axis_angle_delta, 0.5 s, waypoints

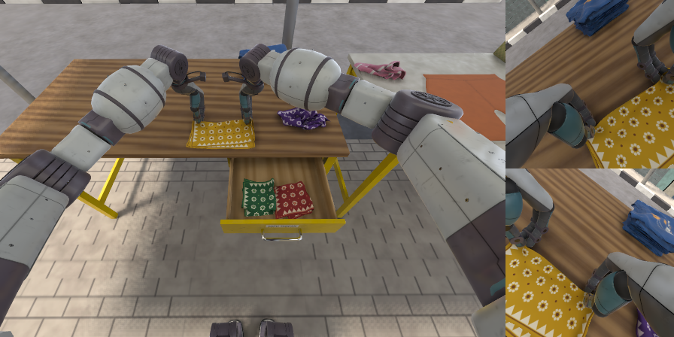R 831 25 836, -37 0 -93, 92 14 -37, 0, tips 24 51 151, 31 70 155, 6 67 153. L 833 228 837, -36 0 -93, -93 6 36, 0, tips 22 -54 150, 29 -70 154, 6 -65 152. Base. Head 0 56. Camera 197 0 1407, 56 0 -83, 0 -100 0

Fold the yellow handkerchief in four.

right position: 3.1 -0.1 -1.1; rotation: 0.25 0.12 -0.96 6.5; thumb: 0.1 2.1 -0.9; index: -0.1 -1.7 -0.7; middle: 0.1 -0.4 -0.3
left position: 3.1 0.0 -1.2; rotation: 0.00 0.99 0.16 0.5; thumb: 0.3 -1.8 -0.8; index: 0.0 1.5 -0.6; middle: 0.0 0.4 -0.2
base: 0.0 0.0 0.0
